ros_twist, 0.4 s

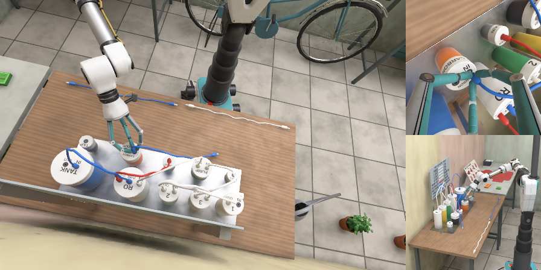R 537 -482 134, 55 20 -81, 79 19 58, 8, tips 0 -9 197, 10 4 198, -11 5 198. Base. Camera 808 -358 909, -36 17 -92, 13 98 13

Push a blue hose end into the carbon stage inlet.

twist: {linear: {x: -0.003, y: -0.001, z: -0.018}, angular: {x: 0.00, y: 0.00, z: 0.00}}
gripper: {position: 0.010}
thumb: {thumb_x: 0.000, thumb_y: 0.000, thumb_z: 0.000}
index: {index_x: 0.002, index_y: 0.002, index_z: 0.002}
middle: {middle_x: -0.002, middle_y: 0.002, middle_z: 0.004}
cmd_vel: {linear: {x: 0.000, y: 0.000}, angular: {z: 0.000}}
